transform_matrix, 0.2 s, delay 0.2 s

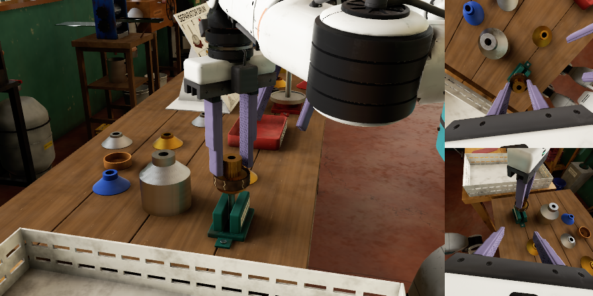R 410 -76 145, 32 56 -77, 87 -49 0, 80. L 483 53 115, 0 1 -100, -78 -62 0, 44. Base. Camera 422 683 416, 11 -91 -40, -99 -11 -1
right matrix: 0.377 0.869 0.319 0.410 0.669 -0.494 0.555 -0.076 0.641 0.004 -0.768 0.145; gripper: 0.080
left matrix: 0.624 -0.781 -0.003 0.483 -0.781 -0.624 0.006 0.053 -0.006 -0.001 -1.000 0.115; gripper: 0.044
base: 0.000 0.000 0.000

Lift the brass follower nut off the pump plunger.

left matrix: 0.613 -0.790 -0.003 0.483 -0.790 -0.613 0.004 0.054 -0.005 0.000 -1.000 0.115; gripper: 0.004
